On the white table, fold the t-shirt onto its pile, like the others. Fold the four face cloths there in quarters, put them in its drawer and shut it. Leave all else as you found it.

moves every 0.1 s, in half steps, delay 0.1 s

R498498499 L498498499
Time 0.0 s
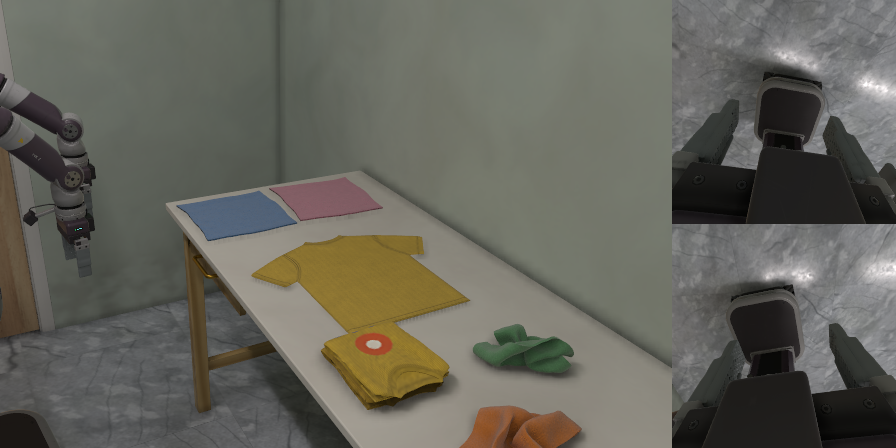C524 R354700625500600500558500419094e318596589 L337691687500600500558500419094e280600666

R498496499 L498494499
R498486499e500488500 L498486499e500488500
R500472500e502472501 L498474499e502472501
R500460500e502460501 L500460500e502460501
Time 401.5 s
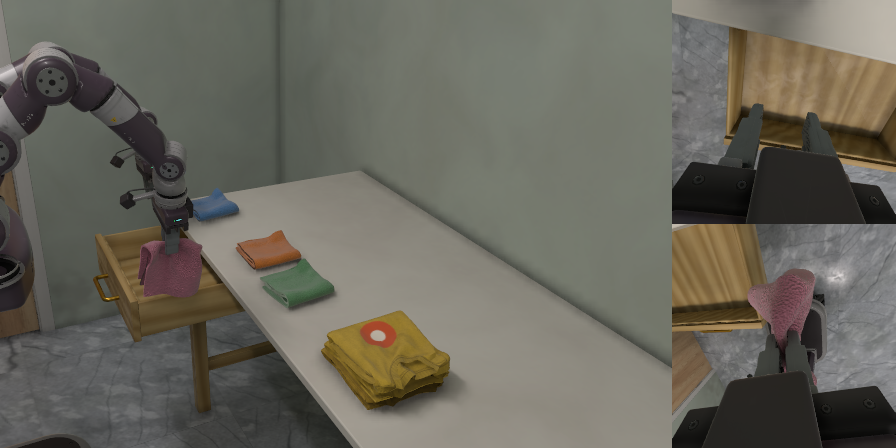C524 R418675603488597521548525416010e379571570 L385690706505600504550501413044e339588671

B557505500
B550505501
B540504501
B528503500
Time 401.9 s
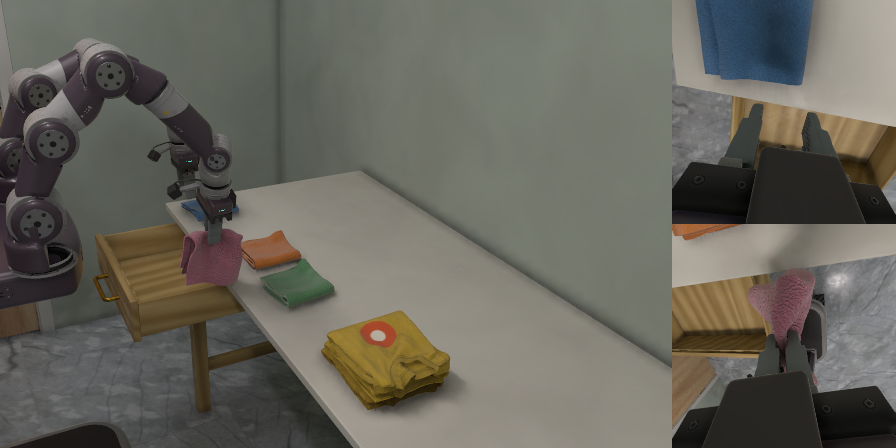C524 R438675617487597521548525416010e398571584 L405690720505600504550501413044e359588684

B514501500
hold
hold
hold
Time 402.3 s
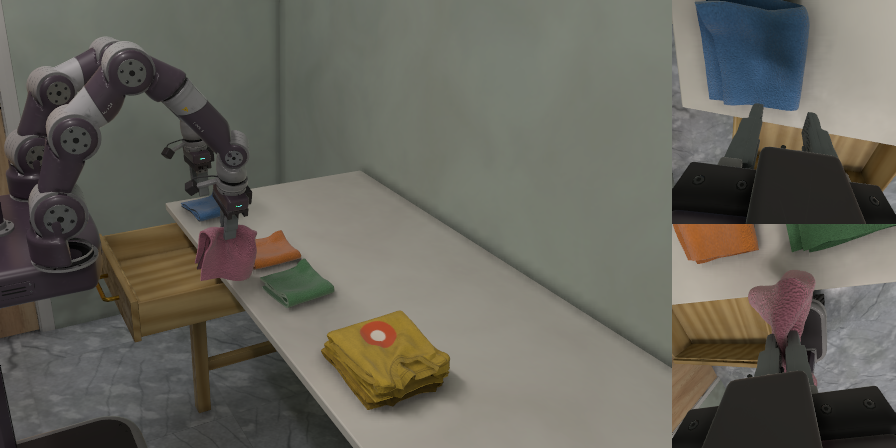C524 R444675621488597521548525416010e404571588 L410689724506600504550501413044e365587689

hold
hold
hold
hold
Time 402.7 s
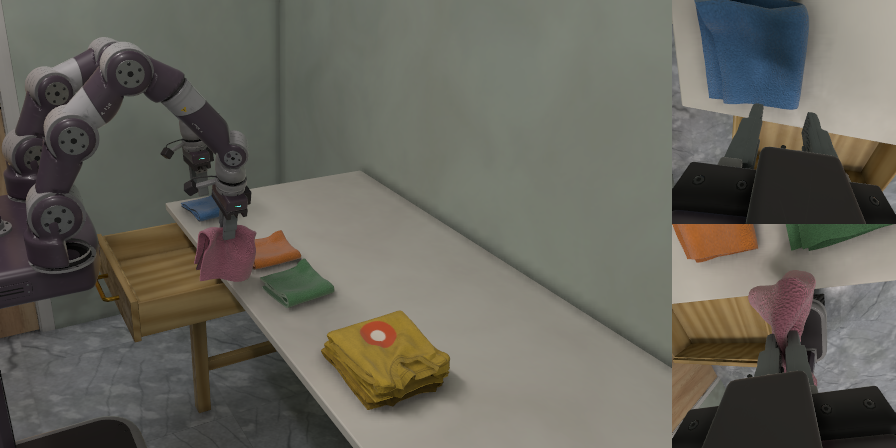C524 R444675621488597521548525416010e405571588 L411690724505600504550501413044e365588689

hold
hold
hold
hold
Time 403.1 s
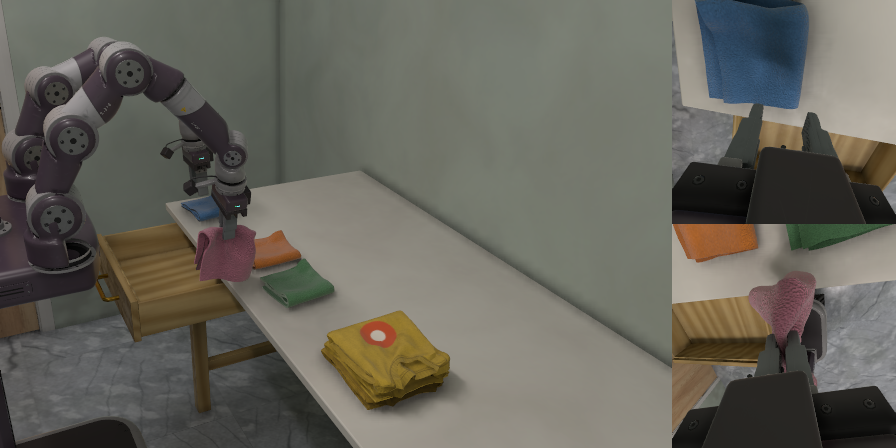C524 R444675621488597521548525416010e405571588 L410690724506600504550501413044e365588689

hold
R481500510
R463504521
R452508528502500501500
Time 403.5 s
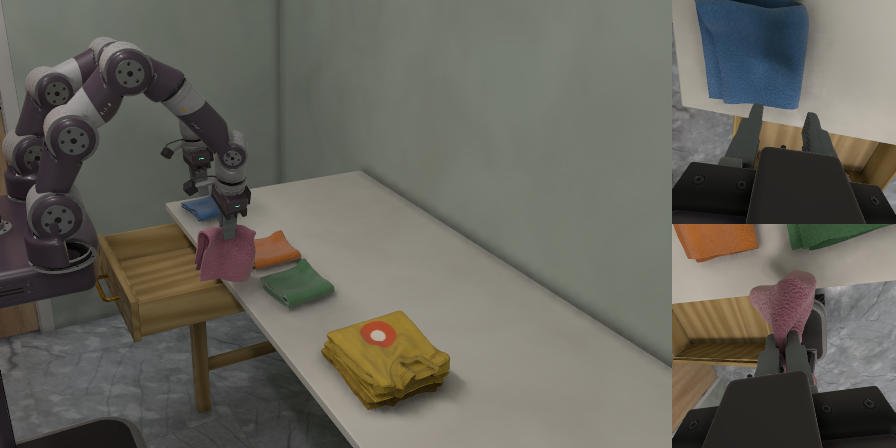C524 R443675622488597521548525416010e404571589 L411690724505600504550501413044e365588689

R450508532
R445508533503500502500
R441508536
R438510541
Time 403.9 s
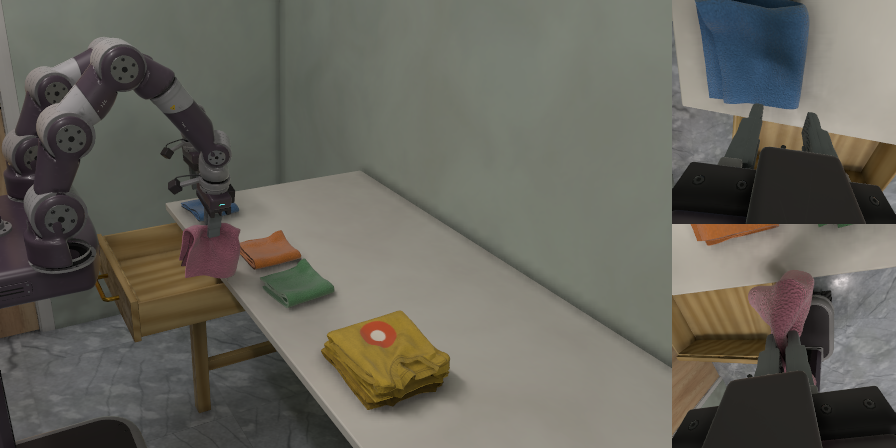C524 R431677629488597522548525416010e398570592 L410690724505600504550501413044e365588689

R438512546503500502500
R437514547
R438514550505498503500
R438514555507498504500
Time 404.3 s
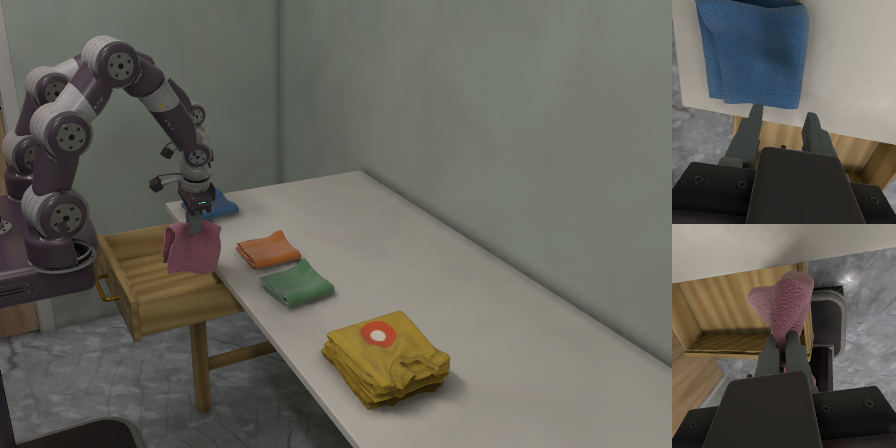C524 R420680638487597523548526416010e395570596 L410690724505600504550501413044e365588689

R437518556506500506500
R440520558508500507500
R443520562509500505500
R444524563509500505500
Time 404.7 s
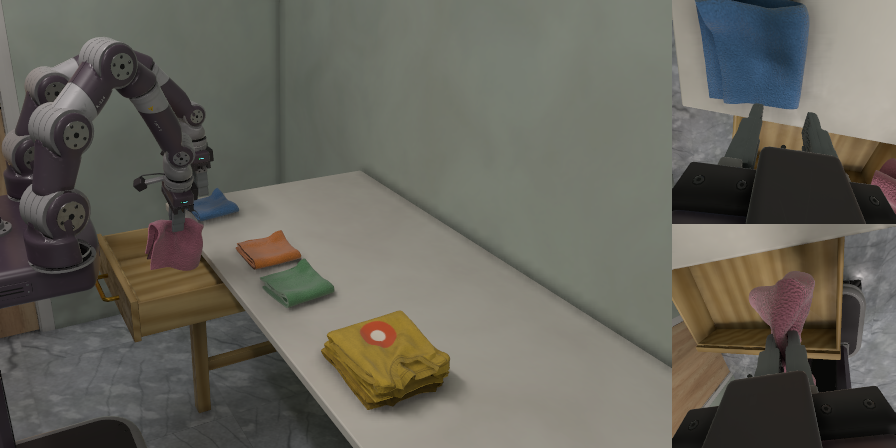C524 R406685652484595526547530417010e391574606 L410690724505600504550501413044e365588689

R449526563509500505500
R452530562509500505500
R455532560509500505500
R459534557511500504500
